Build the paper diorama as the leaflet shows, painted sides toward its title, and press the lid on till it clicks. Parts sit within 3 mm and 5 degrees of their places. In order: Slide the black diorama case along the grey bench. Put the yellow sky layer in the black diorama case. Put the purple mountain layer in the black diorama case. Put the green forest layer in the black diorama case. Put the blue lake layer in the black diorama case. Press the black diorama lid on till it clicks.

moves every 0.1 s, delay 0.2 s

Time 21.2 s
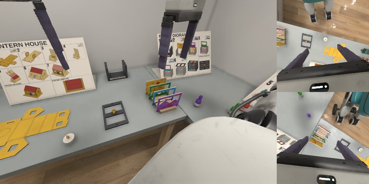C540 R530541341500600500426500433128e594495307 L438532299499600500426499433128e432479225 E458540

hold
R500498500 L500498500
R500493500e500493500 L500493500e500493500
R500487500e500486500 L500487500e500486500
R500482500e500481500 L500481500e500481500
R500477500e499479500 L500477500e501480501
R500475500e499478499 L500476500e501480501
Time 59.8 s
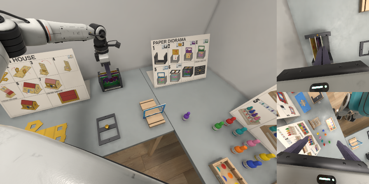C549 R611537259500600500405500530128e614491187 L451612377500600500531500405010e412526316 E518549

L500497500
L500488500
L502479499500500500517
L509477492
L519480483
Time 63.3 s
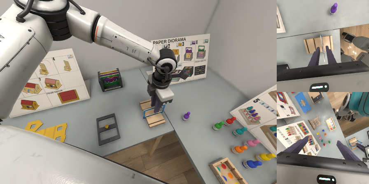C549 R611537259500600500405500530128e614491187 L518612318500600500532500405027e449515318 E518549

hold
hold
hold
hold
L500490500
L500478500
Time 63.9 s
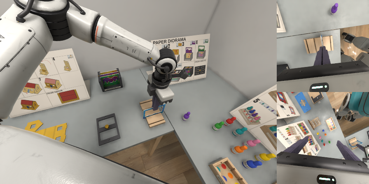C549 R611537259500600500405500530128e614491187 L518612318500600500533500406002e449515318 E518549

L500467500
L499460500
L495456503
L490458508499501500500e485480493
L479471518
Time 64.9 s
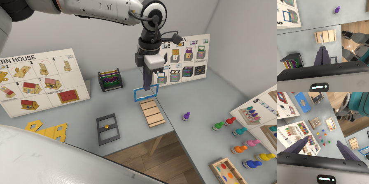C549 R611537259500600500405500530128e614491187 L502586331501600499532499405002e428506314 E518549

L462501532
L462501532e478505496
L462501532e481505496
L462501532e483506496
L462502531e485508497
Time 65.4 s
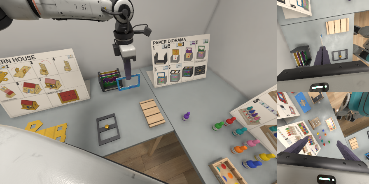C549 R611537259500600500405500530128e614491187 L481586349500600500531500405002e415510313 E518549

L462501531e488507498
L463501531500501500500e491506498
L466501529
L473500523
L481500516
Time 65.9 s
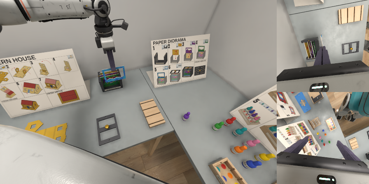C549 R611537259500600500405500530128e614491187 L460587366501600499530499405002e408515312 E518549

L490500508
hold
hold
hold
L500504500501500500500
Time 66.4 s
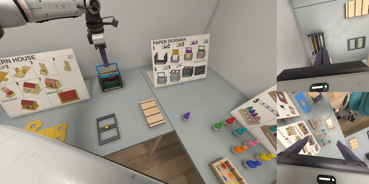C549 R611537259500600500405500530128e614491187 L453587372500600499530499405002e408516312 E518549

L499508500
L499510500
L500511500
L500516500
L500522500
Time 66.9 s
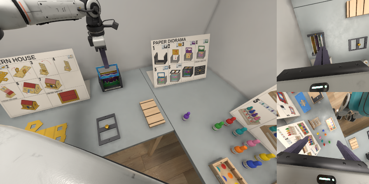C549 R611537259500600500405500530128e614491187 L453591372500600500530500405002e407517312 E518549

L500528500
L500532500
L500530501501499500500
L500526501
L500519500
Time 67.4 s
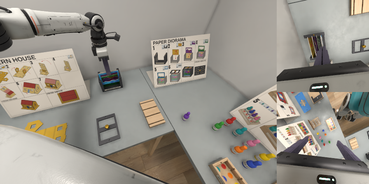C549 R611537259500600500405500530128e614491187 L452605372500600500531500405002e408523313 E518549

L500512500
L500506500
hold
hold
hold
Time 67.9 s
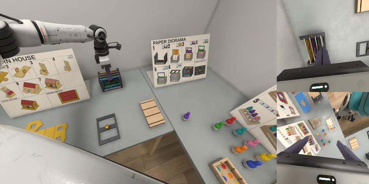C549 R611537259500600500405500530128e614491187 L453612372500600501531501405002e408526314 E518549

L499501500500500500510
L499501500500500500508
hold
hold
L501494500
L501484500e500489498
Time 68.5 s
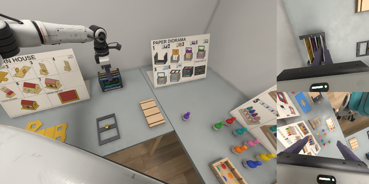C549 R611537259500600500405500530128e614491187 L452612372500600501531501405010e408526314 E518549

L501477494500504500535
L501477483500511500500
L501484470499518500500
L502493459499526500500
L503499452500530500500
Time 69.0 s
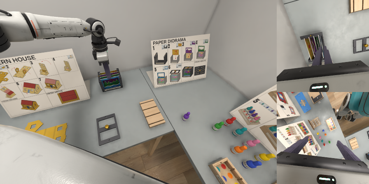C549 R611537259500600500405500530128e614491187 L453603367500600501520501402010e402521310 E518549

L503501450500530500500
L503501449499531500500
L503501449498531500500e483499486
L503501450498531500500
L503501450499531500500
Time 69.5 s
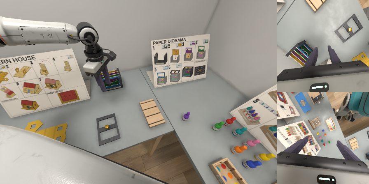C549 R611537259500600500405500530128e614491187 L455603337500600501458501409045e389521301 E518549

L502503451499531500500
L502505455499531501500
L502509460499529501500
L502513466499528500500
L502520471499521500500e500505502
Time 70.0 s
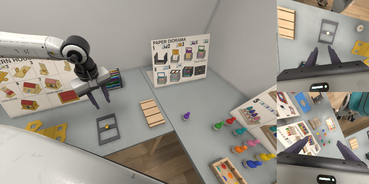C549 R611537259500600500405500530128e614491187 L456605311500600501414500449045e384523297 E518549

L502529476499509500500e506506507
L501532483e504512507
L500528491e502515505
L500518497e501512503
L500507500
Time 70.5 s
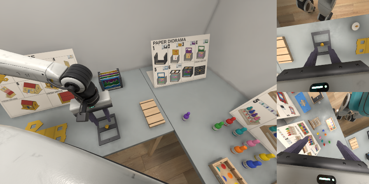C549 R611537259500600500405500530128e614491187 L457618300500600500406500466045e385529299 E518549

hold
hold
L502506501
L504513502
L503516502
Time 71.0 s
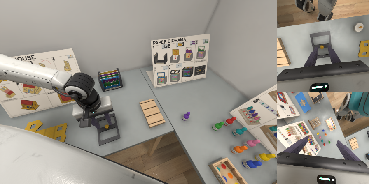C549 R611537259500600500405500530128e614491187 L457622300500600500406500466045e386530300 E518549

L501515501
L500514500
L500512499
L500507500
L500502500
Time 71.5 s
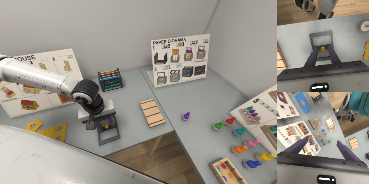C549 R611537259500600500405500530128e614491187 L458630300500600500406500466045e389534303 E518549

hold
L500500500500500500460
L500500500500500500460
L500500500500500500460
hold
L500500500500500500473
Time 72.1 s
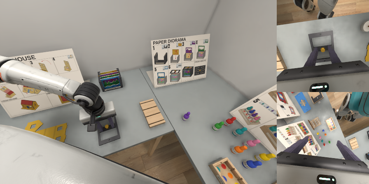C549 R611537259500600500405500530128e614491187 L458631300500600500406500466038e389534303 E518549

hold
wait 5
L500490500
L500477501
L500465503
L499458505
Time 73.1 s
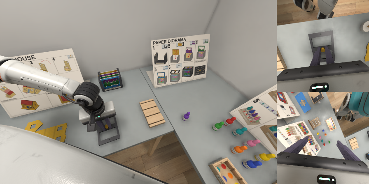C549 R611537259500600500405500530128e614491187 L458628300500600500406500466018e387532301 E518549

L499458512e495482492
L498462519500498500500
L498470525500487500500
L497478530500475500500
L497485536500470500500
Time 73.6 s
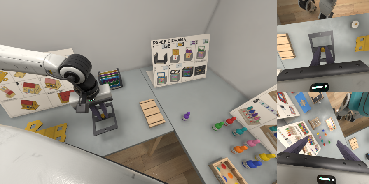C549 R611537259500600500405500530128e614491187 L457605309501600500409501458018e384525297 E518549

L496491540500469500500
L496496544500469501500e509494508
L496499548500470501500e511494510
L496500550501470500500e513496511
L495501549501469500500e515498512
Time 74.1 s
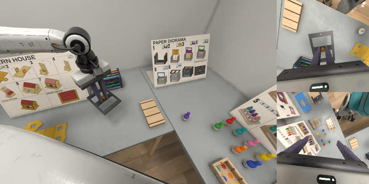C549 R611537259500600500405500530128e614491187 L455600332500600499449499414018e388522300 E518549

L495501549501469500500e517498513
L495501549501470500500
L495500548501470501500
L496500546502472501500
L497501536502478500500
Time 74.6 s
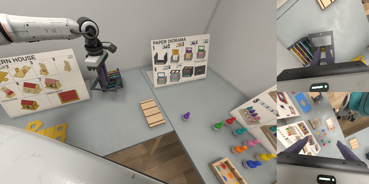C549 R611537259500600500405500530128e614491187 L452601357501600499500499400018e399522308 E518549

L497501525501485500500
L498500513501492500500
L500500504
hold
hold
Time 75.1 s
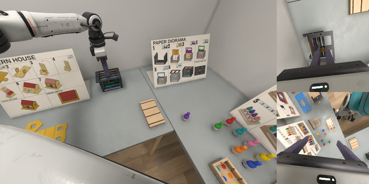C549 R611537259500600500405500530128e614491187 L451601371501600500531500405018e405523312 E518549

L499501507
L498503514
L498504517
L498505517
L498505512
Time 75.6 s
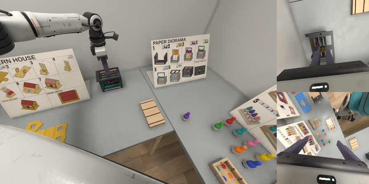C549 R611537259500600500405500530128e614491187 L450602375501600500531500405018e409524314 E518549

L499506506
L500506503
L500505501
L500504500
L500504500
